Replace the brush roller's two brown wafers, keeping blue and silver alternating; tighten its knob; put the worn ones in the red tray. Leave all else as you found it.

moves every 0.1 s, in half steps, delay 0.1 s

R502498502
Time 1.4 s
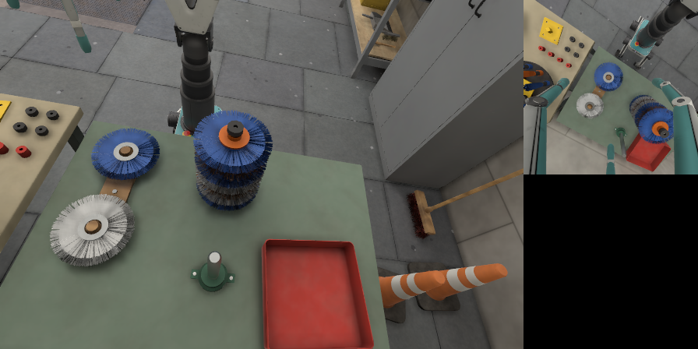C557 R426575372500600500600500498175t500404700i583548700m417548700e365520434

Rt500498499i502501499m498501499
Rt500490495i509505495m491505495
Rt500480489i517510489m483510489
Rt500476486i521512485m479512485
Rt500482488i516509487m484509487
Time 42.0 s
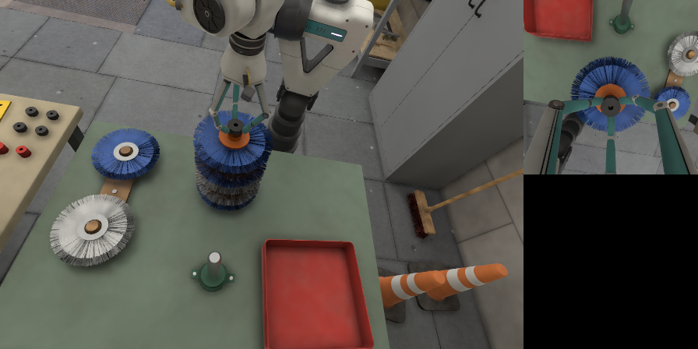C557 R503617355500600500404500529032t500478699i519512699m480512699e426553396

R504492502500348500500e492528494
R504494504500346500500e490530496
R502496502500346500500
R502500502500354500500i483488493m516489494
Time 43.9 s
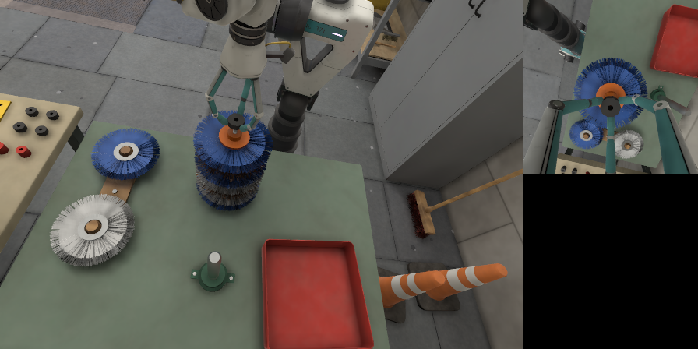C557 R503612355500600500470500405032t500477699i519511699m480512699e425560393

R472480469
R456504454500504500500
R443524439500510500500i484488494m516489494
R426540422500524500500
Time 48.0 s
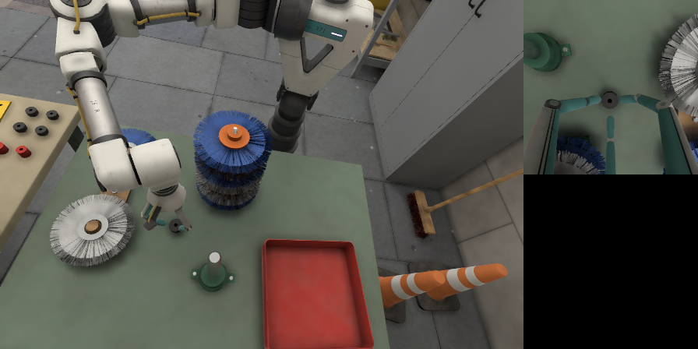C557 R468680319500600499426501567047t500469699i526515699m474515699e421588392

R504380502502502500500t500498500
R504378502502502500500i501501500
R504378502
R504376502500502502500
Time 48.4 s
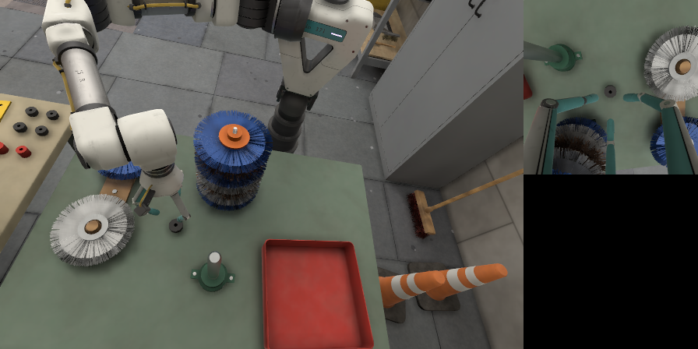C557 R468660319500600500427500568055t500466699i530517699m470517699e420581394

R506376504
R517370517500502500500e504452506
R531366530502504500500
R544366542
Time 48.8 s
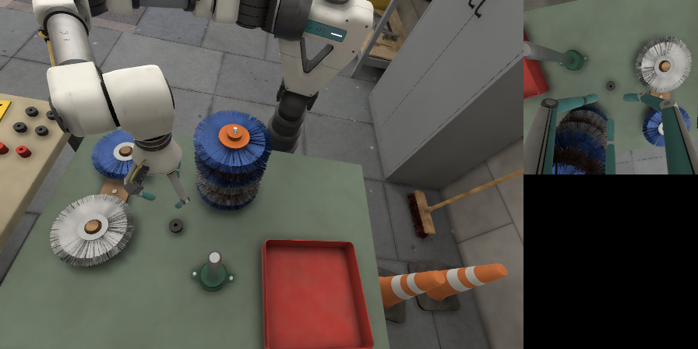C557 R469640320500600500428500569055t500466699i530517699m470517699e421574395

R555376553502504500500
R565398563
R574418576500504500500
R590432591e506466508
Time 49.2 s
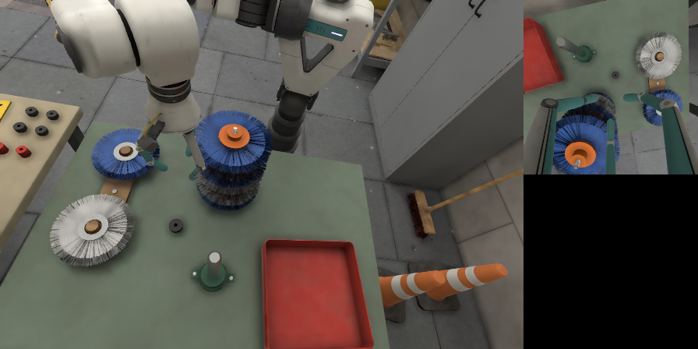C557 R478620329500600500429500571055t500466699i530517699m470517699e422565396

R599440601e510462504
R601454601502502500500
R593472595502502500500
R578498578
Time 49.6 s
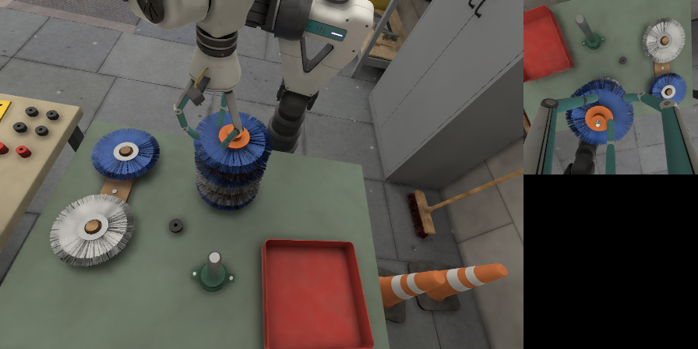C557 R493611345499600499430500572055t500466699i530517699m470517699e424559396

R561520561502502498500
R540538540
R523544525
R511534513
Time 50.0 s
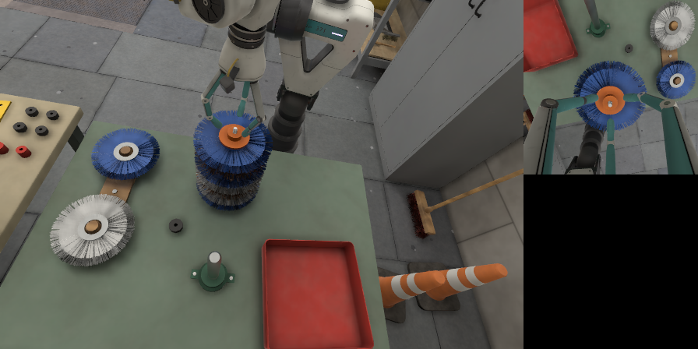C557 R503615354500600500431500572055t500466699i530517699m470517699e425557394

R506518506500500500500
hold
hold
hold
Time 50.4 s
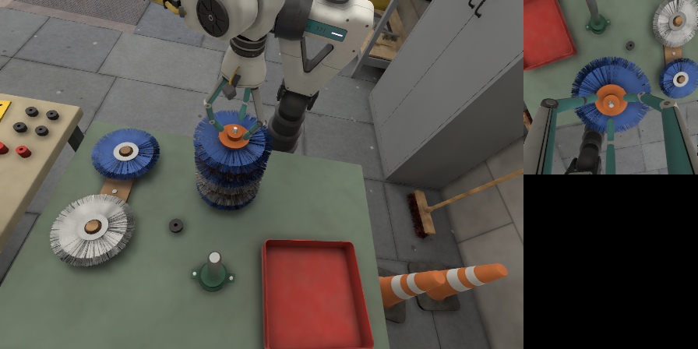C557 R503618355500600500431500572055t500466699i530517699m470517699e425559393

R502512502t500502500i498499500m502499500
R502522502t500504500i496498500m504498500e490512509
R502526502t500504500m504498500e494510508
R502520502t500504500i496498500m504498500
R502512502t500504500i496497500m504498500
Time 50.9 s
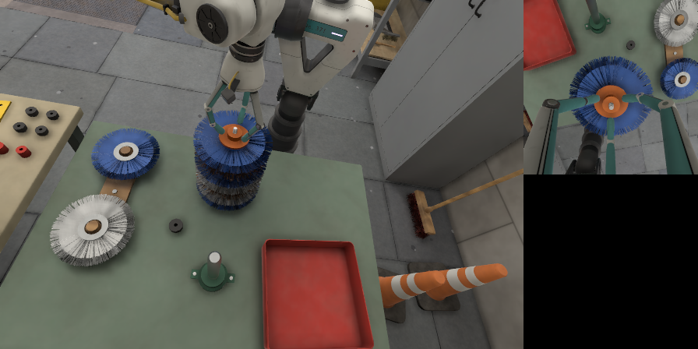C557 R503621355500600500431500573048t500469699i527516699m473515699e425560393

Rt500504500m504498500
Rt500504500i496498500m504498500
Rt500504500i496498500m504498500
Rt500504500i496498500m504498500
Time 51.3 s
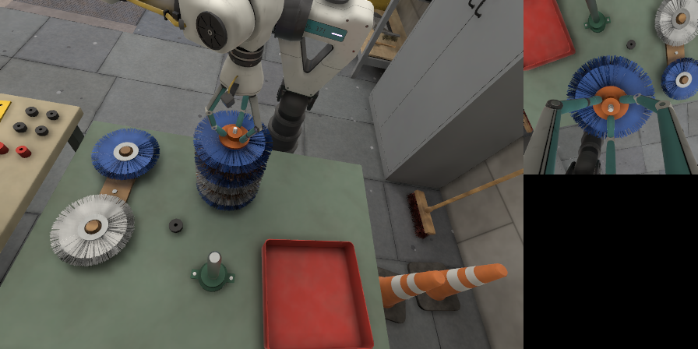C557 R503623355500600500431500572038t500474699i522513699m478513699e424560394

Rt500504500i496498500m504498500
Rt500499500i496498500m504498500
Rt500502499i497498499m503498499
Rt500507498i491495497m509495497
Rt500513497i486492495m514492495
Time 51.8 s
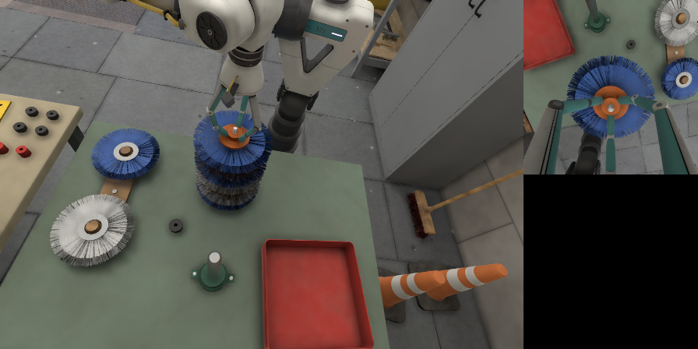C557 R503623355500600500431500572032t500477699i519511700m481511700e424560394

R504496502t500513497i485491495m515492495
R504492502
R504484502
R504474502t500510497
